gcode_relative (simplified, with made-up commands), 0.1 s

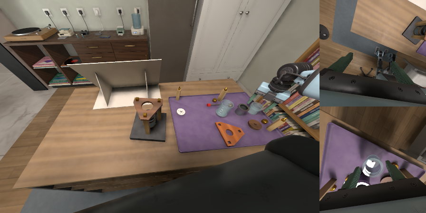R 429 -643 58, 0 -1 -100, -87 -49 0, 73. L 329 300 383, 0 0 -100, 0 -100 0, 110. Base. Camera 197 -20 503, 62 -17 -76, -26 -97 0

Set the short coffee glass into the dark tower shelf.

T1 G91 G1 X0.0 Y0.0 Z0.0 A0.0 B0.0 C0.0 S32.9
